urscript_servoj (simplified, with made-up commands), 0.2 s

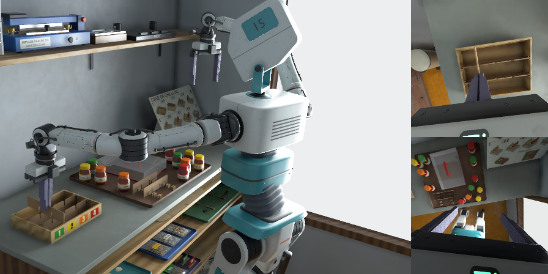R joints 147 8 -122 66 -32 99 -134, 436 -63 1278, 0 0 -100, 0 -100 0, 128. L joints 65 86 -68 60 91 -83 -8, 366 704 934, 7 2 -100, 31 -95 0, 2. Torso joints 391. Base. Camera -920 1262 1679, 67 -67 -33, -69 -72 8
right: servoj([2.5719, 0.1413, -2.1294, 1.1593, -0.5551, 1.7354, -2.3341])
right: rq_move(0)
left: servoj([1.1419, 1.5050, -1.1850, 1.0534, 1.5812, -1.4499, -0.1418])
left: rq_move(251)
set_torso([0.391])
set_base([0.000, 0.000, 0.0000])

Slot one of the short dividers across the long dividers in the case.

right: servoj([2.5730, 0.1420, -2.1293, 1.1609, -0.5551, 1.7348, -2.3334])
left: servoj([1.1221, 1.5167, -1.1945, 1.0704, 1.5982, -1.4253, -0.1365])
left: rq_move(254)
